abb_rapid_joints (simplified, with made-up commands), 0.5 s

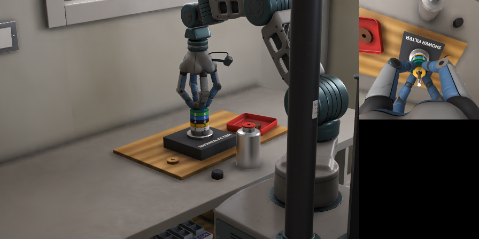R joints 56 -55 29 79 0 72 -69, 595 -152 157, 0 0 -100, 39 92 0, 25, tips 0 -22 157, 22 0 157, 0 22 158, -22 0 157. Torso joints 572. Base. Camera -704 939 702, 74 -58 -33, -62 -78 -3
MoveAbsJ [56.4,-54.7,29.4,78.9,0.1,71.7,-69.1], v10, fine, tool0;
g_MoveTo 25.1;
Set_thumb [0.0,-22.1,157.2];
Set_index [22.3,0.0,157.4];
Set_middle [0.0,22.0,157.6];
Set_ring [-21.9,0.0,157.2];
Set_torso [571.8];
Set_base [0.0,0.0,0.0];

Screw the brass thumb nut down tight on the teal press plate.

MoveAbsJ [53.0,-50.4,27.5,81.5,-0.1,71.0,-8.5], v40, fine, tool0;
g_MoveTo 10.2;
Set_thumb [0.0,-7.3,150.3];
Set_index [-0.9,0.0,145.1];
Set_middle [0.5,-1.2,145.2];
Set_ring [-0.5,0.0,145.8];
